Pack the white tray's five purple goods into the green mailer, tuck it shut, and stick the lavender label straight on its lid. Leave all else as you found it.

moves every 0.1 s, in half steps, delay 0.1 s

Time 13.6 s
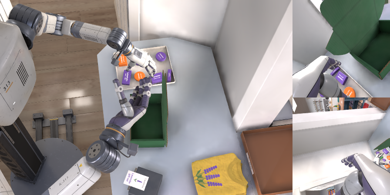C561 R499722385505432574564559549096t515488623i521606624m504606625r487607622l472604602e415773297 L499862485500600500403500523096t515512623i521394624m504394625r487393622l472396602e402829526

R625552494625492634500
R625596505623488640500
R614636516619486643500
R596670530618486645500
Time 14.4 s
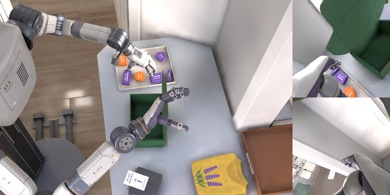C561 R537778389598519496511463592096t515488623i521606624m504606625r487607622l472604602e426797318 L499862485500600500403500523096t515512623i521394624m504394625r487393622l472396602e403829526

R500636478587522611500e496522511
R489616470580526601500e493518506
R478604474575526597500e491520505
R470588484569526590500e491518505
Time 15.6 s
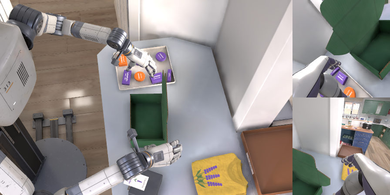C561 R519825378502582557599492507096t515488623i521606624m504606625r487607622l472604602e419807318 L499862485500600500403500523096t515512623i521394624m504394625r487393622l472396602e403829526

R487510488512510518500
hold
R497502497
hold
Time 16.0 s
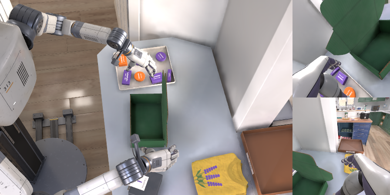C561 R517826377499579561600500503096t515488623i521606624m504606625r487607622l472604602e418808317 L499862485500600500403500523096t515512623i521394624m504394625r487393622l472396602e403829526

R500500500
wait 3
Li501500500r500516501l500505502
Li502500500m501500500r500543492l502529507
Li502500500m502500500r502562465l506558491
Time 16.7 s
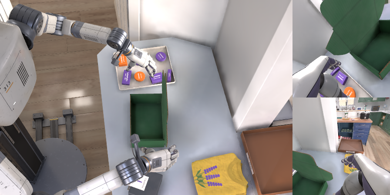C561 R517826377499579561600500503096t515488623i521606624m504606625r487607622l472604602e418808317 L499862485500600500403500523096t515512623i522395624m504394625r487403623l472399604e403829526

Lr503548448l507558463
Ll505533455
Ll501507468
Ll500499487
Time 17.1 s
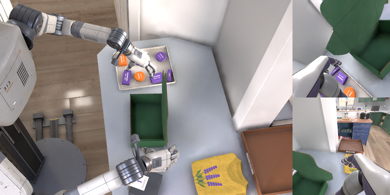C561 R517826377499579561600500503096t515488623i521606624m504606625r487607622l472604602e418808317 L499862485500600500403500523096t515512623i523394624m506394625r490460572l479462568e403829526

Lr500499495l500500495
hold
Ri501500500m501500500r500484501l500495502 Lr500500498
Ri502500500r500456492l502471507 Lr500500499
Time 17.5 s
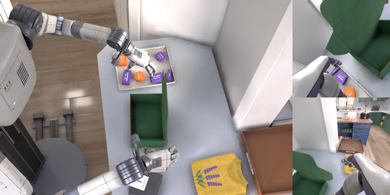C561 R517826377499579561600500503096t515488623i521606624m504606625r487606622l472604602e418808317 L499862485500600500403500523096t515512623i523394624m506394625r490460566l479461560e403829526

Ri502500500m502500500r502438465l506442491
Rr503452448l507441463
Rr502478457l504467455
Rl501492467
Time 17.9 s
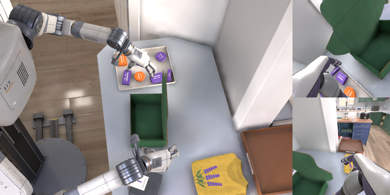C561 R517826377499579561600500503096t515488623i523606624m506606625r490540580l479539583e418808317 L499862485500600500403500523096t515512623i523394624m506394625r490460566l479461560e403829526

Rr500500495
Rt500503501i501496501m500496500r500501496l501501495 Lt500497501i501504501m500504500
Rt500512501i501485501m500488500 L492506503500498500500t500488501i501515501m500512500
R498500499m500488500 L484514507m500512500
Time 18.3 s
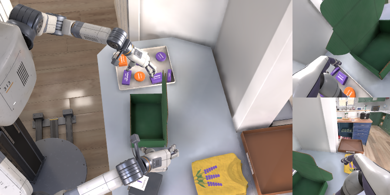C561 R517826377499579561600500503096t515489624i524603625m506604625r490540568l479539560e418808317 L499862485500600500403500523096t515511623i524397625m506396625r490460566l479461560e402829526

Rt500513500i500489500m500488500 L477520510500496500500t500487500i500511500m500512500
R496500499t500511500i500489500m500488500 L474520511500496500500t500489500i500511500m500512500
Rt500513500i500488500m500488500 L474520511500494500500t500487500i500512500m500512500
R499500497t500514500i500489500m500488500 L477520510t500488500i500510500m500512500
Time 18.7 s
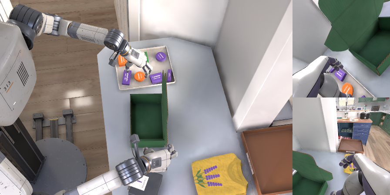C561 R517826377499579561600499503065t515506624i524585626m506587625r490540566l479539560e418808317 L495865487500600500402500520065t515494624i524415626m506413625r490460566l479461560e396829526

R499500497t500511500i500488500m500488500 L477520510500496500500t500495500i499500500m500501500l500500499
R498500499501500503500t500510500i500488500m500488500 L475520509500496500500i500502500m500502500
R496500499t500509500i500494500m500489500 L475520509500494500500t500499500i500502500m500502500
Rt500508500i500495500m500495500 L477520510t500494499i500506499m500506499r500500499l501500499
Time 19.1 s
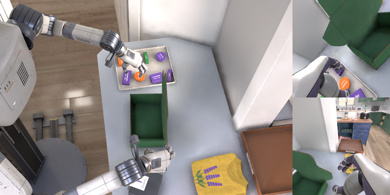C561 R516826376498579562600500503036t515520624i524570626m506572625r490540566l479539560e418808316 L490869489500600500402500517052t515487624i524421626m506419625r490460566l478461559e390829526

Rt500503500i500498500m500497500 L476520512500496500500t500499500i500501500m500501500r499500500l501500500
R498502499t500499500 L476520512500496500500t500494500i500503500m500503500r500500499
Rt500504499i499497499m500496499r500500499l500500499 L474520511500494500500t500501500i500498500m501500500r500500501l500500501
R496502499t500502500i499500500m500499500l500499500 L475520509i500499500
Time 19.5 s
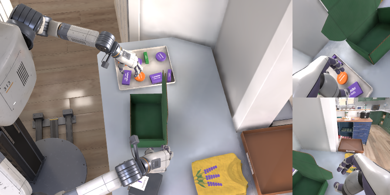C561 R516826376498579562600501503029t515524624i524567626m506568625r490540566l479539560e417808316 L485873491500600500401500514043t515482624i524424625m506423625r490460565l479461559e384829525

L483514506m500499500
R498500499i500501500 L492506503500498500500
hold
R500500500
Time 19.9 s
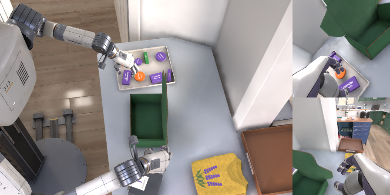C561 R515826376498579562600501503026t515526624i523567625m506567625r490540566l479539560e417808316 L482875492500600500401500512046t515484624i524423625m506422625r490460566l479461560e381829524

Rr500500501
hold
hold
L500532500
Rl500501500 L500562500
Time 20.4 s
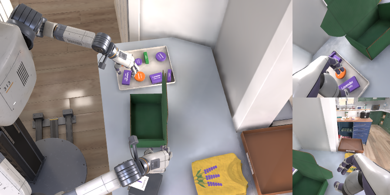C561 R515826376498579562600501503026t515526624i523567625m506567625r490540566l479538560e417808316 L483876492500600500401500512046t515484624i524423625m506422625r490460566l479461560e381829524

L500576500
L500562500t500495500i500505500m500505500
L500544500
L498528499i500505500m500505500
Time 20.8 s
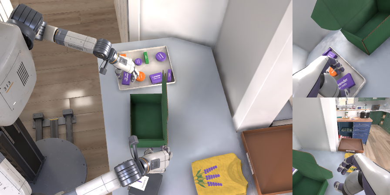C561 R515826376498579562600501503026t515526624i523567625m506567625r490540567l478539560e417808316 L483889492500600500401500512042t515482624i524425625m506425625r490460566l479461560e380832520

Lt500496500i500505500m500504500
L500506500i500505500m500505500
Lt500501500i500501500m501500500
Lt500495499i500502499m500501499r500500499l500500499
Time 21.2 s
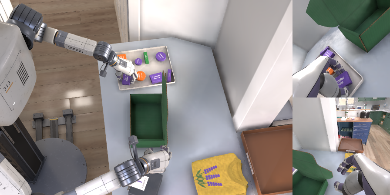C561 R515826376498579562600501503026t515526624i523567625m506567625r490540567l478539560e417808316 L483891492501600500401501512035t515480624i524430626m506430625r490460566l479461560e380832520

Lt501489498i499504499m500503499r500500497l500500497
Lt501485497i499506498m499506498l501500497
L499496502t501487498i499506499r500500497
L500486500t501487498i499508499m500507499r500500497l501499497
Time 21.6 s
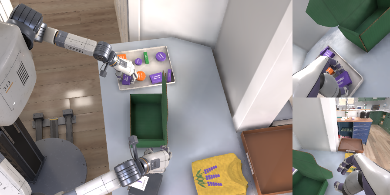C561 R515826376498579562600501503026t515526624i523567625m506567625r490540567l478539560e417808316 L482891492500600500401500512033t515477624i524430625m506430625r490460563l479461557e380832520

L502464501
L500442500m500506498r500500497
L500428500t501487497r500500497l500500498
L500430500
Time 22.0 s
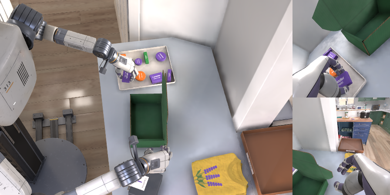C561 R515826376498579562600501503026t515526624i523567625m506567625r490540567l478539560e417808316 L482881492500600500401500512032t515478624i523430626m506430625r490460560l479460554e380830523

L500454500r500499497l500500498
L500480500
hold
Lr499499499l500499499
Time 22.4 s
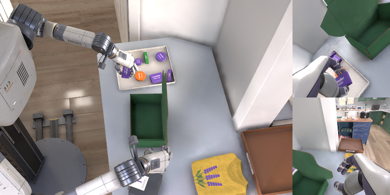C561 R515826376498579562600501503026t515526624i523567625m506567625r490540567l478539560e417808316 L482875492500600500401500512032t515478624i523430626m506430625r490459557l479460552e381829524

hold
L508490480
L521472442500496500500r500499499l500499499
L534458410500494500500
L539458397502494501500
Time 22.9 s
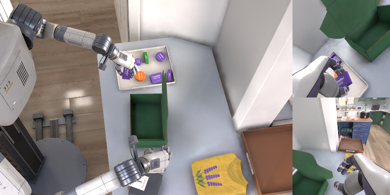C561 R515826376498579562600501503026t515526624i523567625m506567625r490540567l478539560e417808316 L485872486500600499401500511032t515478624i523430626m506430625r490458556l478459551e386833519

L539466393502494501500
L539478393500494500500
L540488391500494500500
L540496389500494500500
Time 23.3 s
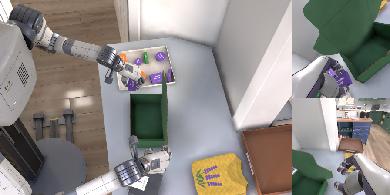C561 R515826376498579562600501503026t515526624i523567625m506567625r490540567l478539560e417808316 L492866465500600500400500507032t515478624i523430626m506430625r490458556l478458551e400842504

L541498387500494500500
L542500385498494499500
L539500386500494500500e571502431
L539500386500494500500e581490449
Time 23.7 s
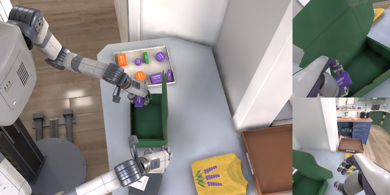C561 R515826376498579562600501503026t515526624i523567625m506567625r490540567l478539560e417808316 L500866443500600500400500502032t515478624i523430626m506430625r490458556l478458551e413845487

L537504396500494500500e585482465
L536514406498494499500e578478471
L525538432e559480492
L514568465e526490504
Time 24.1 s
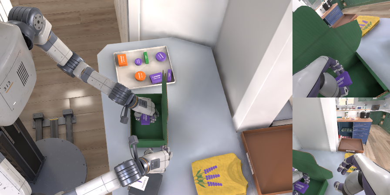C561 R515826376498579562600501503026t515526624i523567625m506567625r490540567l478539560e417808316 L507868423500600500400500498032t515478624i523430626m506430625r490458556l478458551e428841481

L502590490e496502505
L498596499e483506500
L497584501e484506496
L499562502
